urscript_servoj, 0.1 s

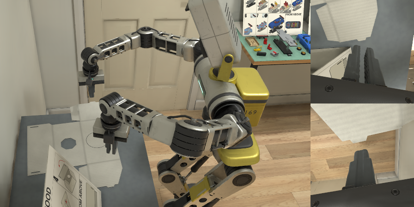R joints 80 44 -83 78 -97 88 -65, 526 -270 33, 0 0 -100, 99 16 0, 0. L joints 127 37 -125 101 -63 75 -54, 444 181 160, 0 -1 -100, -97 26 0, 9. Torso joints 338. Base. Camera 464 980 1068, -14 -74 -65, -99 11 9
servoj([1.3888, 0.7638, -1.4488, 1.3597, -1.6987, 1.5383, -1.1410]) # right
rq_move(255) # right
servoj([2.2195, 0.6500, -2.1879, 1.7607, -1.0914, 1.3144, -0.9455]) # left
rq_move(234) # left
set_torso([0.338])
set_base([0.000, 0.000, 0.0000])

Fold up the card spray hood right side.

servoj([1.3736, 0.7536, -1.4553, 1.3402, -1.7070, 1.5201, -1.1489]) # right
servoj([2.1046, 0.7553, -2.1820, 1.7944, -1.2313, 1.2823, -0.7271]) # left
rq_move(247) # left
set_base([0.000, 0.000, 0.0001])
